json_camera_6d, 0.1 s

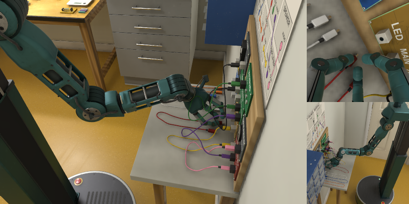R 233 57 948, 75 56 35, 15 37 -92, 17, tips 0 -17 152, 15 8 152, -15 8 152. Camera 746, -6 -72 -69
{"arm": {"position": [0.233, 0.057, 0.948], "rotation": [0.645, -0.740, -0.192, 0.147, 0.367, -0.918], "gripper": 0.017, "thumb": [0.000, -0.017, 0.152], "index": [0.015, 0.008, 0.152], "middle": [-0.015, 0.008, 0.152]}}

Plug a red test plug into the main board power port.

{"arm": {"position": [0.234, 0.065, 0.955], "rotation": [0.644, -0.740, -0.193, 0.147, 0.368, -0.918], "gripper": 0.017, "thumb": [0.000, -0.017, 0.153], "index": [0.015, 0.008, 0.152], "middle": [-0.015, 0.008, 0.153]}}
